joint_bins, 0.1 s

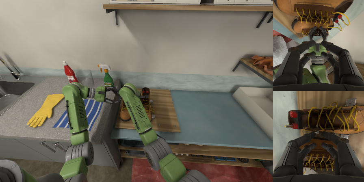R joints -32 24 29 69 13 -119 -116, 647 31 155, 56 -19 -81, -83 -5 -56, 15, tips 18 -15 147, 18 15 147, -18 15 146, -18 -15 147. L joints 21 12 34 84 117 -134 -132, 579 155 252, 35 -82 -45, 83 4 56, 14, tips 19 15 147, 18 -15 147, -18 -15 147, -18 15 147. Torso joints 668. Base. Camera 117 16 723, 74 4 -67, 6 -100 1

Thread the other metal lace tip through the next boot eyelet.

129 128 127 128 128 129 127 29 128 128 128 128 128 128 128 128 128 128 128 128 128 128 128 128 128 128 128 28 128 128 128 128 128 128 128 128 128 128 128 128 128 128 128 128
